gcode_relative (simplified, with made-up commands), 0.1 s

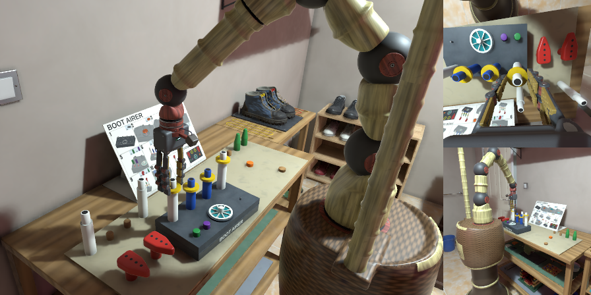R 499 221 197, -1 0 -100, 3 100 0, 50. Camera -84 816 741, 51 -73 -45, -80 -60 6

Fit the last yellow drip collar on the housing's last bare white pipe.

G91 G1 X0.0 Y0.0 Z0.0 A0.0 B0.0 C0.0 S60.7
